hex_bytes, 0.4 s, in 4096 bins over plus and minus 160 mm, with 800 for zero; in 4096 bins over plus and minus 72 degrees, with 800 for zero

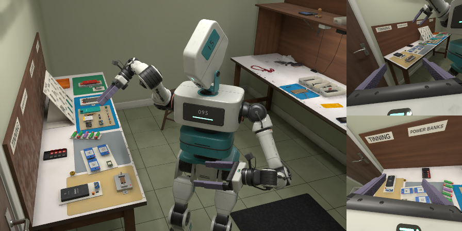R -375 680 1438, -67 60 -43, -30 31 90, 128. L 115 801 1007, -89 22 39, 41 3 91, 128. Base. Camera 1035, 0 47 88, 100 1 0

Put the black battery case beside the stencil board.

80180C7FC80080080000080080080080080080000079F7FE880
